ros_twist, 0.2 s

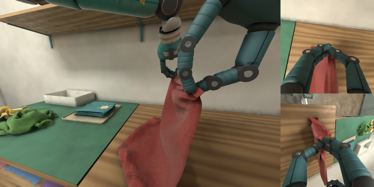R 353 2 269, 4 48 -88, -6 88 48, 0, tips 0 -17 143, 12 -5 144, -12 -6 144. L 626 20 270, 67 -11 -73, 0 -99 15, 0, tips 0 12 145, 12 2 145, -12 0 146. Base. Head 18 14. Camera 197 28 286, 92 29 -24, 30 -95 0

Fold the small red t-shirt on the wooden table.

right_twist: {linear: {x: -0.003, y: -0.083, z: -0.082}, angular: {x: -0.05, y: 0.05, z: 0.05}}
right_gripper: {position: 0.000}
right_thumb: {thumb_x: 0.000, thumb_y: 0.000, thumb_z: 0.000}
right_index: {index_x: 0.000, index_y: 0.000, index_z: 0.000}
right_middle: {middle_x: 0.000, middle_y: 0.000, middle_z: 0.000}
left_twist: {linear: {x: 0.003, y: -0.086, z: -0.083}, angular: {x: -0.02, y: 0.04, z: -0.02}}
left_gripper: {position: 0.000}
left_thumb: {thumb_x: 0.000, thumb_y: 0.000, thumb_z: 0.000}
left_index: {index_x: 0.000, index_y: 0.000, index_z: 0.000}
left_middle: {middle_x: 0.000, middle_y: 0.000, middle_z: 0.000}
cmd_vel: {linear: {x: 0.000, y: 0.000}, angular: {z: 0.00}}
head: {pan: 0.00, tilt: 0.00}
